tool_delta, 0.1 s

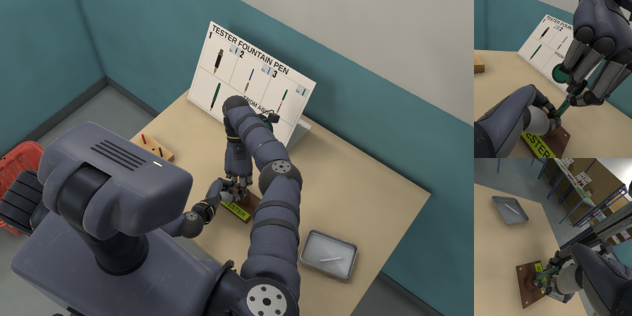R 19 1136 638, 0 100 0, 8 0 -100, 8, tips 15 36 124, 24 60 126, 6 58 125, -9 40 62, -21 39 56. L 13 1211 636, 84 50 23, 26 0 -96, 0, tips 15 -35 125, 16 -56 126, 7 -46 62, -10 -44 56, -22 -42 50. Base. Camera 1274, 0 85 53, 100 0 0

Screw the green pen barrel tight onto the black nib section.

R500501500500500523492t501506498i499495499m500498499r500500497l500500499 L500501500500500500499t503480492i504522490m500501501r500501500l500500500 B500500500
